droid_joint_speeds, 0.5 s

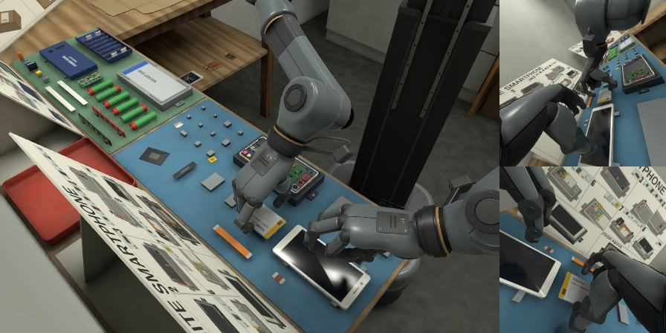R joints 20 29 -50 91 -2 -73 82, 568 -150 23, 0 1 -100, 91 -41 0, 34, tips 17 11 111, 27 81 112, 6 43 75, -13 40 67. L joints 85 30 -123 61 -146 -32 -119, 596 -2 74, 10 -33 -94, -25 91 -34, 60, tips 17 -8 124, 27 -84 125, 6 -85 124, -13 -41 67. Torso joints 753. Camera 934 34 604, -58 -33 -74, -49 87 -1

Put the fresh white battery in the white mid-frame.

[-0.01, -0.02, -0.02, -0.08, -0.03, 0.06, 0.03, 0.64, 0.000, 0.000, 0.000, 0.000, 0.000, 0.000, 0.000, 0.000, 0.000, 0.000, 0.000, 0.000, 0.00, 0.00, 0.00, 0.00, 0.00, 0.00, 0.00, 0.37, 0.000, 0.000, 0.000, 0.000, 0.000, 0.000, 0.000, 0.000, 0.000, 0.000, 0.000, 0.000, 0.000]
